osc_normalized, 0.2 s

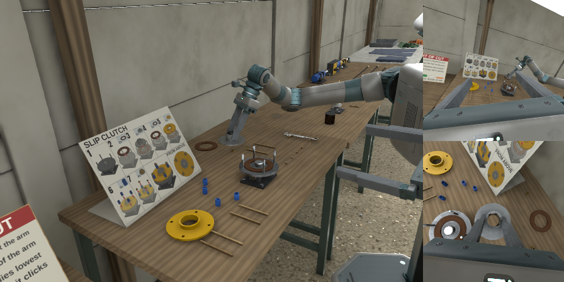R 728 -107 142, 42 19 -89, 42 -91 0, 46. L 424 457 332, 76 -65 -7, -58 -72 38, 128. Base. Camera 646 1095 628, 13 -91 -39, -99 -11 -5

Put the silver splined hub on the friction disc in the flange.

[-0.223, 0.111, 0.123, -0.005, -0.007, -0.075, 0.43, 0.000, 0.000, 0.000, 0.000, 0.000, 0.000, -1.00, 0.000, 0.000, 0.000]
